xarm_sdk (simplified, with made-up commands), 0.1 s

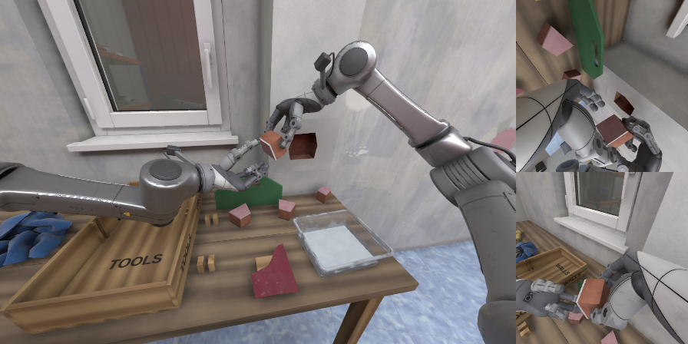R 592 -133 1101, -18 45 -87, 92 40 2, 41, tips 14 21 134, 25 78 135, 7 79 135, -11 46 60. L 568 -81 1070, 35 -83 43, -39 29 88, 81, tips 11 -3 134, 26 -100 136, 6 -101 135, -11 -43 72. Base. Camera 146 -15 1236, 88 -14 -45, -15 -99 0
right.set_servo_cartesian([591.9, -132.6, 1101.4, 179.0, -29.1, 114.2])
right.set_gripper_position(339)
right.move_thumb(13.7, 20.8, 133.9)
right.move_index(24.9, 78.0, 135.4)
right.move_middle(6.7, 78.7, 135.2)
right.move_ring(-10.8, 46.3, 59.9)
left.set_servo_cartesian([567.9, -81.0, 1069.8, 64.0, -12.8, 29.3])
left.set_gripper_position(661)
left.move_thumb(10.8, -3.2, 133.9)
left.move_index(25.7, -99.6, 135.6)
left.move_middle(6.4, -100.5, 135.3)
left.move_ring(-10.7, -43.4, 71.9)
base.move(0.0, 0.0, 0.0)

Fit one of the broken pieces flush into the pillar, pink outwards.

right.set_servo_cartesian([591.8, -132.5, 1102.1, 179.0, -29.1, 114.2])
right.set_gripper_position(218)
right.move_thumb(14.7, 56.8, 122.9)
right.move_index(23.2, 60.2, 130.3)
right.move_middle(6.2, 61.8, 129.7)
right.move_ring(-10.8, 46.2, 60.2)
left.set_servo_cartesian([574.1, -95.5, 1077.9, 64.0, -12.8, 29.1])
left.set_gripper_position(589)
left.move_thumb(11.8, -7.2, 133.9)
left.move_index(25.7, -95.6, 135.6)
left.move_middle(6.4, -95.5, 135.3)
left.move_ring(-10.4, -43.3, 72.4)
base.move(0.0, 0.1, 0.0)
